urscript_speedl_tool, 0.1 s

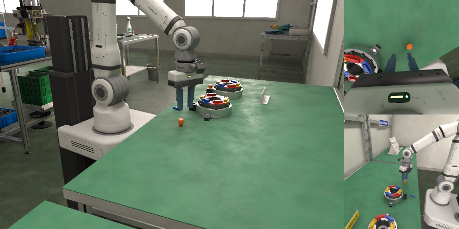R 47 320 952, 0 100 1, -85 1 -52, 31. Base. Camera 389, 0 35 94, 100 -1 0

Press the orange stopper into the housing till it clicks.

speedl(in_tool([0.020, 0.045, 0.035, 0.04, 0.04, -0.31]), a=5)
rq_move(184)
set_base([0.000, 0.000, 0.00])
